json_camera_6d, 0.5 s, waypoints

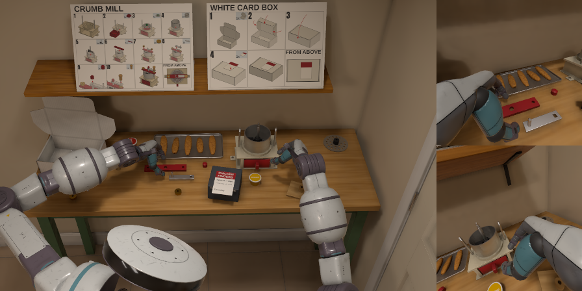R 230 41 1886, -60 24 77, 55 -57 61, 19, tips 21 30 153, 22 85 155, 9 54 93. L -226 78 1978, 42 63 65, 3 71 -70, 43, tips 23 -15 150, 22 -102 151, 9 -54 93. Base. Camera 2303, 1 -72 -69
{"right": {"position": [0.230, 0.041, 1.886], "rotation": [-0.582, -0.787, -0.207, 0.552, -0.569, 0.609], "gripper": 0.019, "thumb": [0.021, 0.030, 0.153], "index": [0.022, 0.085, 0.155], "middle": [0.009, 0.054, 0.093]}, "left": {"position": [-0.226, 0.078, 1.978], "rotation": [0.907, -0.316, -0.280, 0.030, 0.711, -0.703], "gripper": 0.043, "thumb": [0.023, -0.015, 0.150], "index": [0.022, -0.102, 0.151], "middle": [0.009, -0.054, 0.093]}, "base": [0.000, 0.000, 0.000]}

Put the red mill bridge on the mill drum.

{"right": {"position": [0.231, 0.041, 1.886], "rotation": [-0.581, -0.787, -0.207, 0.552, -0.568, 0.610], "gripper": 0.019, "thumb": [0.021, 0.030, 0.153], "index": [0.023, 0.086, 0.155], "middle": [0.009, 0.055, 0.093]}, "left": {"position": [-0.220, 0.091, 1.990], "rotation": [0.907, -0.316, -0.279, 0.031, 0.711, -0.702], "gripper": 0.044, "thumb": [0.022, -0.015, 0.150], "index": [0.022, -0.102, 0.151], "middle": [0.009, -0.054, 0.093]}, "base": [0.000, 0.000, 0.001]}
